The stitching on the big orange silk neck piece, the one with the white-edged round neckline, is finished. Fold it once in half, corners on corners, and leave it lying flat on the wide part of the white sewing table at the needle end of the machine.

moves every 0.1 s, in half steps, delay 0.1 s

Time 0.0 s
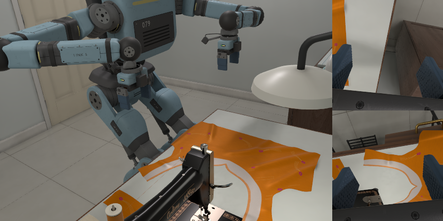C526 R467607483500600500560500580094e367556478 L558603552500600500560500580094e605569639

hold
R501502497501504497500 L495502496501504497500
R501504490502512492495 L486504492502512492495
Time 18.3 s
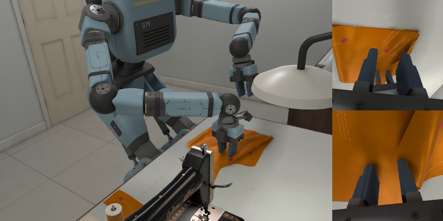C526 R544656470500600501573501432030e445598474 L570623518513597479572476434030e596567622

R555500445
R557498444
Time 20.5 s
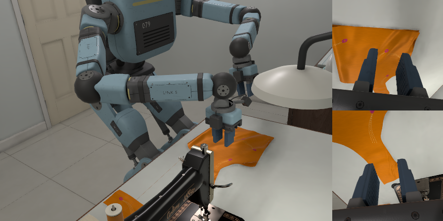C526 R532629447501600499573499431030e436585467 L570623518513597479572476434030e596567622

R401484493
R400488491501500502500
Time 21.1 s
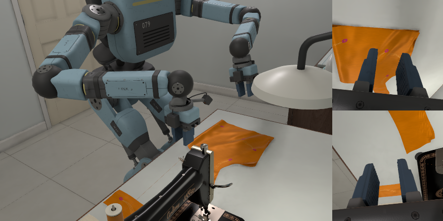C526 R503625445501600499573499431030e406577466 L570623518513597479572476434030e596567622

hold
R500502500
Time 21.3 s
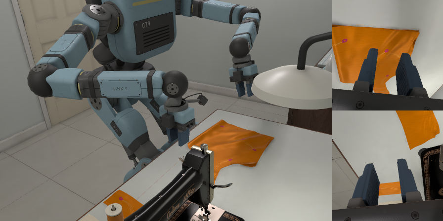C526 R501625444501600500573499432030e403576466 L570623518513597479572476434030e596567622

hold
hold
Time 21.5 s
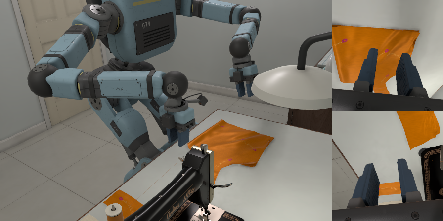C526 R501625444500600500573499431030e403576466 L570623518513597479572476434030e596567622

R500500500
L500500500500500500540
L500500500500500500540
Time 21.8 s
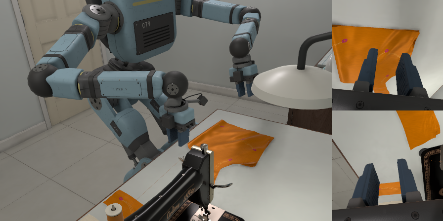C526 R501625444500600500573500431030e403576466 L570623518513597479572476434030e596567622

L500500500500500500540
L500500500500500500540
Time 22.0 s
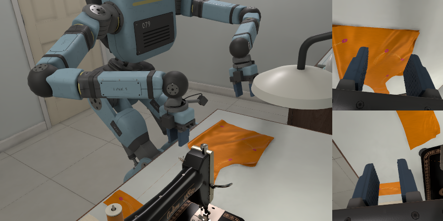C526 R501625444500600500573500431030e403576466 L570623518513597479572476434064e596567622

L500500500500500500523
hold
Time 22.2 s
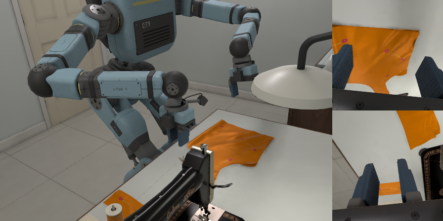C526 R501625444500600500573500431030e403576466 L570623518513597479572476434094e596567622

hold
hold
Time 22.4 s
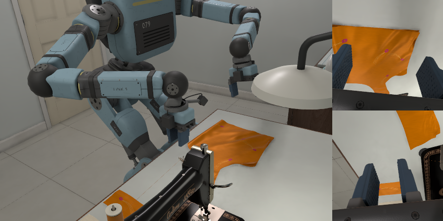C526 R501625444500600500573500431030e403576466 L570623518513597479572476434094e596567622

hold
hold
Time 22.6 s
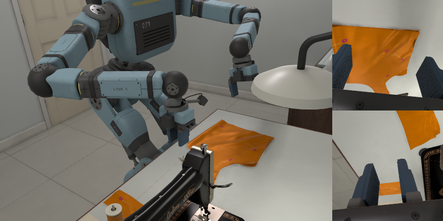C526 R501625444500600500573500431030e403576466 L570623518513597479572476434094e596567622

hold
hold
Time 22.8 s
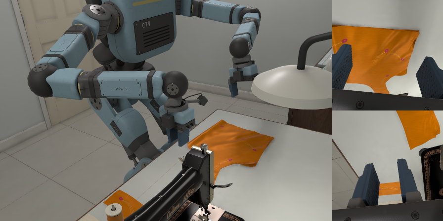C526 R501625444500600500573500431030e403576466 L570623518513597479572476434094e596567622

hold
hold
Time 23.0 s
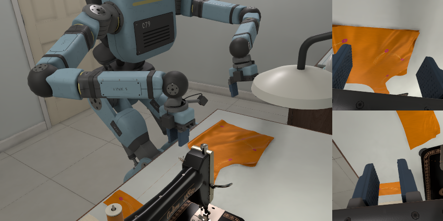C526 R501625444500600500573500431030e403576466 L570623518513597479572476434094e596567622

done
